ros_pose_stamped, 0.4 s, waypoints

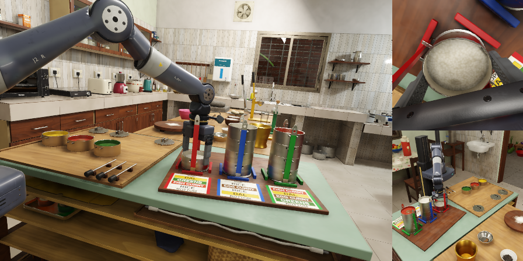R 451 -478 51, 1 1 -100, -69 -72 -1, 95. Base. Camera -318 -499 316, 98 3 -22, 5 -99 9
pose: {position: {x: 0.4510, y: -0.4778, z: 0.0512}, orientation: {x: -0.928, y: 0.372, z: -0.002, w: 0.005}}
gripper: {position: 0.0952}
base: {forward: 0.0000, left: 0.0000, turn_left: 0.000}

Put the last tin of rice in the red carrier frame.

pose: {position: {x: 0.4509, y: -0.4779, z: 0.0501}, orientation: {x: -0.928, y: 0.372, z: -0.001, w: 0.004}}
gripper: {position: 0.1100}
